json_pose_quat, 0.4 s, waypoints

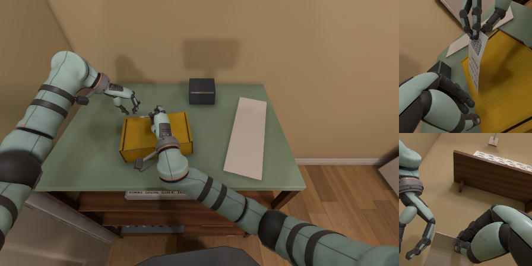R 534 83 159, 83 40 -39, 50 -23 83, 0, tips 12 36 103, 18 41 105, 3 45 104. L 608 170 120, 0 -1 -100, -25 97 -1, 11, tips 13 -28 105, 18 -51 105, 3 -51 106. Base. Camera 122 -9 542, 65 -9 -76, -12 -99 1
{"right": {"position": [0.534, 0.083, 0.159], "rotation": [0.184, 0.587, 0.591, 0.522], "gripper": 0.000, "thumb": [0.012, 0.036, 0.103], "index": [0.018, 0.041, 0.105], "middle": [0.003, 0.045, 0.104]}, "left": {"position": [0.608, 0.170, 0.120], "rotation": [0.000, 0.125, -0.992, 0.006], "gripper": 0.011, "thumb": [0.013, -0.028, 0.105], "index": [0.018, -0.051, 0.105], "middle": [0.003, -0.051, 0.106]}, "base": [0.000, 0.000, 0.000]}

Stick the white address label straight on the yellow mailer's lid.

{"right": {"position": [0.531, 0.081, 0.146], "thumb": [0.020, 0.058, 0.092], "index": [0.016, 0.023, 0.096], "middle": [0.003, 0.039, 0.101]}, "left": {"rotation": [0.002, 0.130, -0.991, 0.005], "gripper": 0.010, "index": [0.018, -0.051, 0.106]}, "base": [0.000, -0.001, 0.000]}
